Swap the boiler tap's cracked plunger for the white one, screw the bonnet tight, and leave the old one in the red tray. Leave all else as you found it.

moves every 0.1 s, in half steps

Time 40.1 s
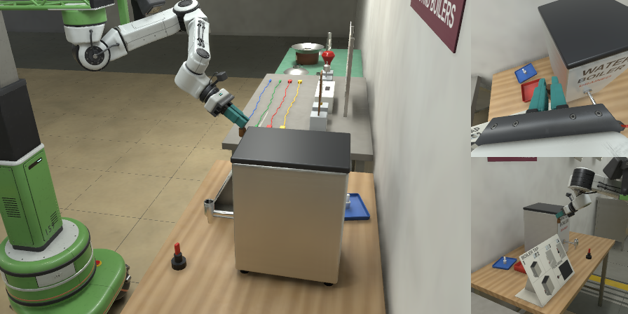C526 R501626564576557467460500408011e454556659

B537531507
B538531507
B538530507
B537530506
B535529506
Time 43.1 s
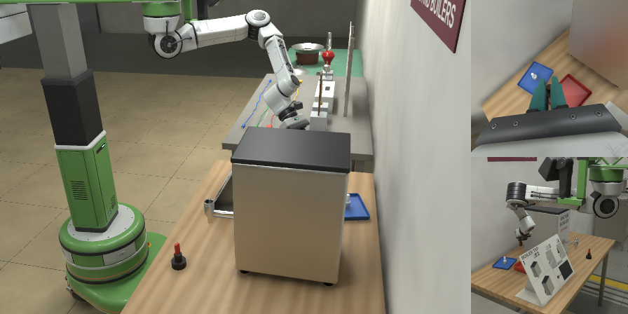C526 R558667592545567440420500440011e516571688

R488580465494544501500
R486582466492544499500
R486584468489544495500
R484582470487542496500
R485570476489534495500
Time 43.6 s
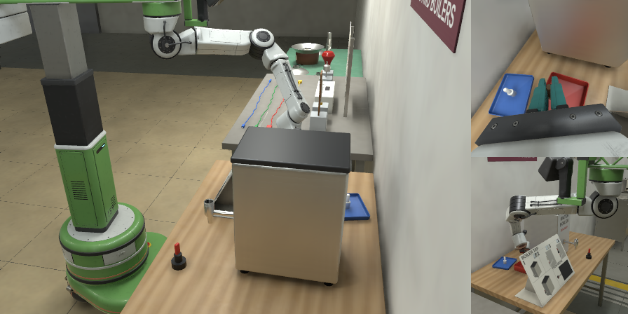C526 R554689583518560422403499476011e519588677

R488554481491524495500
R493530493494512497500
R498508498
hold
hold
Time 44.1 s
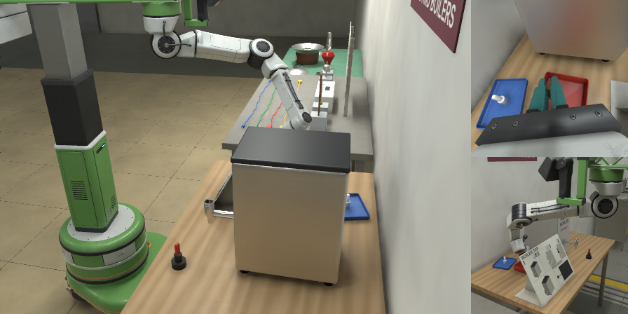C526 R553694581513556418401500484011e518597676

R498516500
R500534500
R500544498
R500544500e494536481
R500544500e492534483
